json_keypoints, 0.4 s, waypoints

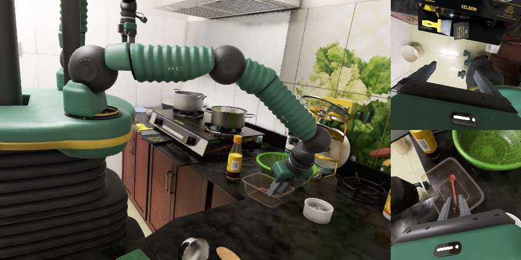R 607 -315 42, 11 49 -87, 98 -21 0, 19. L 299 406 426, 0 0 -100, 0 -100 0, 110. Base. Camera -38 -872 450, 48 84 -26, 88 -48 9
{"right": {"points": [594.5, -372.9, 146.4, 588.5, -310.5, 42.3, 626.2, -318.6, 42.4]}, "left": {"points": [299.7, 405.8, 545.9, 299.4, 340.8, 425.8, 299.4, 470.8, 425.9]}, "base": [0.0, 0.0, 0.000]}

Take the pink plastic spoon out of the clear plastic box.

{"right": {"points": [594.1, -372.2, 146.9, 593.9, -311.8, 42.4, 620.7, -317.6, 42.5]}, "left": {"points": [299.7, 406.2, 545.7, 299.6, 341.1, 425.7, 299.6, 471.1, 425.6]}, "base": [0.0, -0.2, 0.001]}
